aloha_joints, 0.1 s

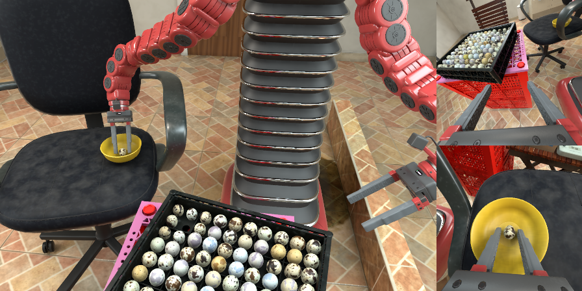R joints 65 13 21 3 -115 29 -133, 153 -561 548, 56 13 -82, 22 -98 0, 36. L joints 12 7 16 21 87 -34 88, 551 116 761, 18 -80 -57, -98 -8 -20, 80. Torso joints 611. Camera 1037 -119 1278, -79 -9 -61, -11 99 0
[0.208, 0.128, 0.272, 0.366, 1.515, -0.590, 1.540, 1.00, 1.135, 0.219, 0.371, 0.049, -2.012, 0.500, -2.328, 0.45, 0.611]

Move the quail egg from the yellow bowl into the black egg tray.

[0.208, 0.128, 0.272, 0.366, 1.515, -0.589, 1.539, 1.00, 1.127, 0.217, 0.374, 0.051, -2.004, 0.500, -2.323, 0.40, 0.611]
